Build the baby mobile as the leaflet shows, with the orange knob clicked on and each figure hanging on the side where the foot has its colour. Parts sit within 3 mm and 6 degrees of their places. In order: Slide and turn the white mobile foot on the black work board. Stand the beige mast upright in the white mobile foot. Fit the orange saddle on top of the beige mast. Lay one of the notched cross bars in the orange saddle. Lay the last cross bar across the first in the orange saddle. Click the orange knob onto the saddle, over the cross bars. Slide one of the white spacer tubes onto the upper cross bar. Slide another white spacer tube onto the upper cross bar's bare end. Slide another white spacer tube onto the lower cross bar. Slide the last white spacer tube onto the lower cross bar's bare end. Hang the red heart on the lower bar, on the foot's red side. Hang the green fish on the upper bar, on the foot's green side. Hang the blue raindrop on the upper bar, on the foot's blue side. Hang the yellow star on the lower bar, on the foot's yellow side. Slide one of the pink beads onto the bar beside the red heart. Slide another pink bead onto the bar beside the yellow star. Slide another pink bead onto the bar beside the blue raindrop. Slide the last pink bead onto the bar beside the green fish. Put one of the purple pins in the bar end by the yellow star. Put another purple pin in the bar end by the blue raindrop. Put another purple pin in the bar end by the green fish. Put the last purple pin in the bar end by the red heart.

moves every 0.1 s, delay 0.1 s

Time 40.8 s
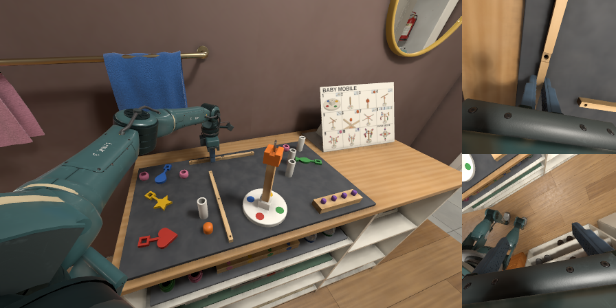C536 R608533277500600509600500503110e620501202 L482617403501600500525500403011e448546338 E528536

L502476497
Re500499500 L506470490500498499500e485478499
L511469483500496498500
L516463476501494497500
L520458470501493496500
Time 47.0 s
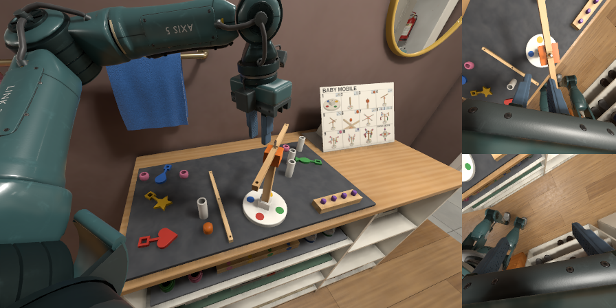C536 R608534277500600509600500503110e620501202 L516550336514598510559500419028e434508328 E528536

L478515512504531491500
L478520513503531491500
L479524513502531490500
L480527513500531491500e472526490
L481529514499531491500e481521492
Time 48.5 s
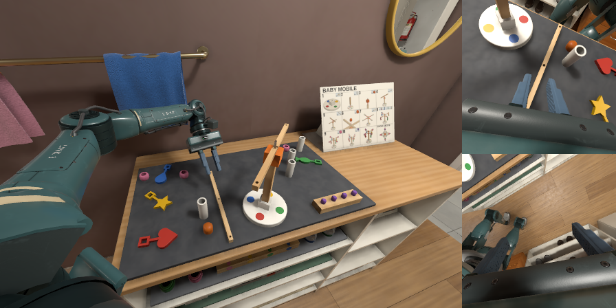C536 R608534277500600509600500503110e620501202 L488597362531576442412500452028e429546335 E528536

L497512506499509500500
L499503502500504500500
L499500501
hold
L501501499
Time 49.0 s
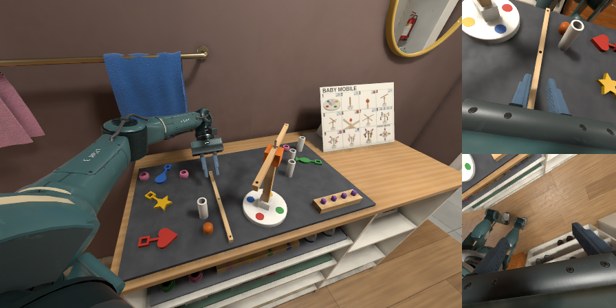C536 R608534277500600509600500503110e620501202 L485606366520572433404500472028e441551337 E528536

L503506495
L505512490500499500500
L506516486
L506517485501499500500e489502498
L506515486
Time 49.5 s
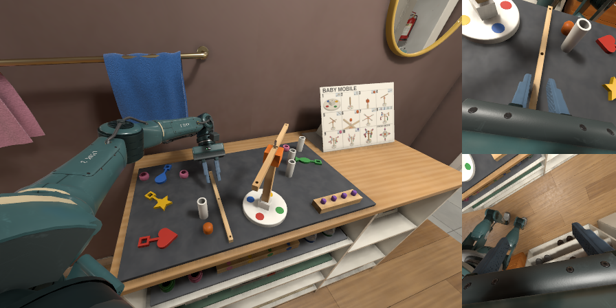C536 R608534277500600509600500503110e620501202 L487611362520572433404500471028e438553336 E528536

L504512489
L502508494
hold
hold
L500502499
L500502498
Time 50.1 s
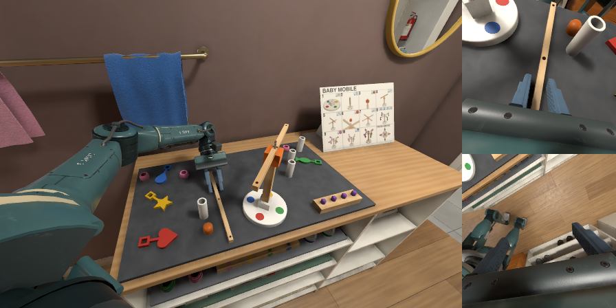C536 R608534277500600509600500503110e620501202 L489616358521572434404500471028e435553336 E528536

hold
hold
hold
L500502499499500500472
hold
hold
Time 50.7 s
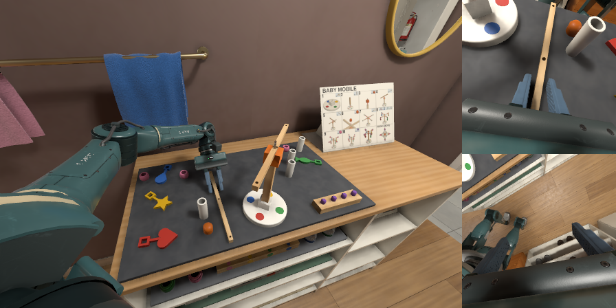C536 R608534277500600509600500503110e620501202 L489615357521572434404501471028e435554336 E528536

hold
L499503500
hold
hold
hold
L499491498
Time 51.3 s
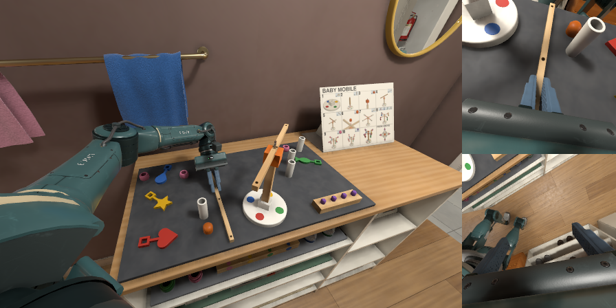C536 R608534277500600509600500503110e620501202 L489616357521572433404500471011e435554336 E528536

L500479495
L502472487500497500500
L503472477499495499500
L503468467498493499500
L504463460497491499500
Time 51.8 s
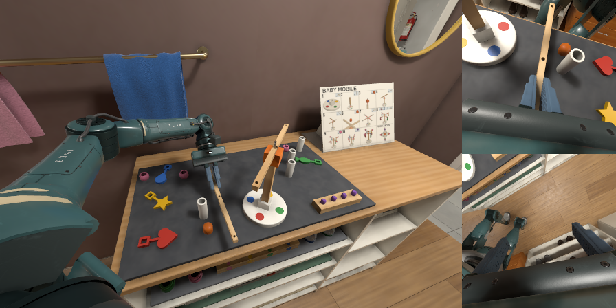C536 R608534277500600509600500503110e620501202 L490604349524572434406500466011e426549334 E528536

L505459457497490498500
L505456456498489498500e465485481
L505454458498489499500e469485479
L505452462498488499500e474487480
L506449466499487499500
